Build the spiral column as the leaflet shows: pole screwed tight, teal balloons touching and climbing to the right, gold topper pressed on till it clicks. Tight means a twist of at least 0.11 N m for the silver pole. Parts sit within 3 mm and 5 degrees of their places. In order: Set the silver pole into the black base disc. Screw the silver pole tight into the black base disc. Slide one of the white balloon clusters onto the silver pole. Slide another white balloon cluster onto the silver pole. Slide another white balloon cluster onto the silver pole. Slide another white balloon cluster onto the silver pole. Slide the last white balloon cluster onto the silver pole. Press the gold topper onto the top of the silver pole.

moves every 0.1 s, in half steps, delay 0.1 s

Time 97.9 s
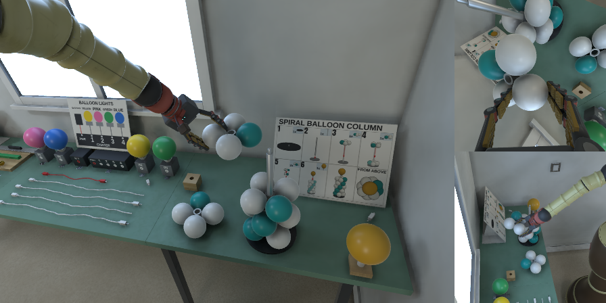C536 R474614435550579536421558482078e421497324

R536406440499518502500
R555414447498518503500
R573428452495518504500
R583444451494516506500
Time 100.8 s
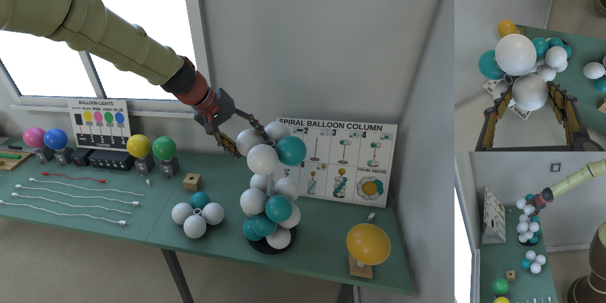C536 R502609409553583519416554501078e429493317

hold
hold
R500496496
hold
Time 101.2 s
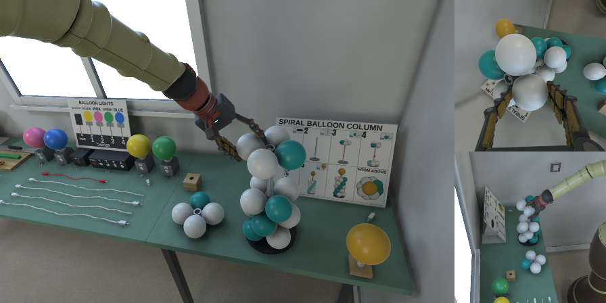C536 R502612410553583520416554501078e429494317

hold
R501514498
R501536498
R500566496e518528541
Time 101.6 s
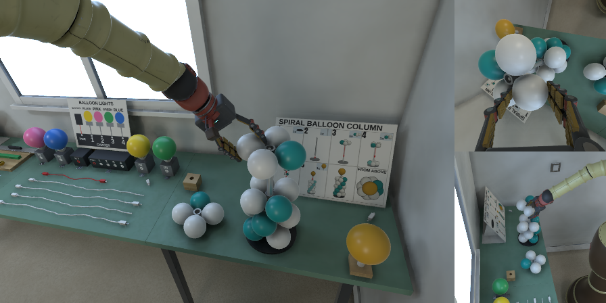C536 R502614410553583519415553501078e430495319

R500582496
R499582497
R500572496
R500550496
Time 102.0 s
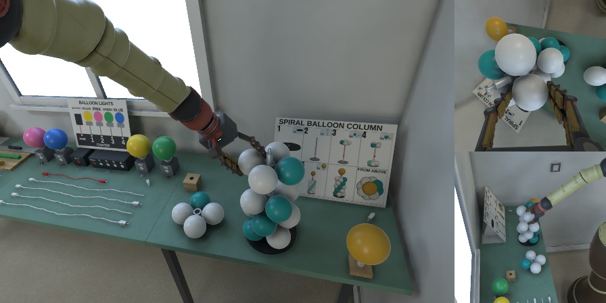C536 R502630410553583519416553501078e433502326

R499536495
R500526496
R500520496
R500510496
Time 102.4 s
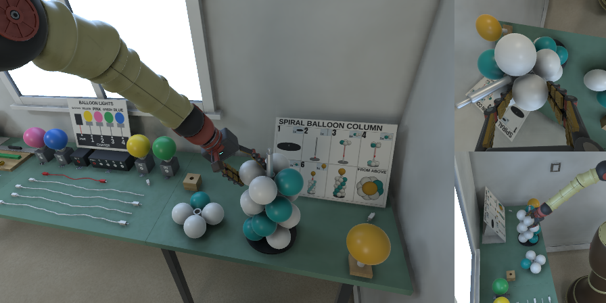C536 R502638410553583520416553501078e435506328

hold
R500498496
hold
hold
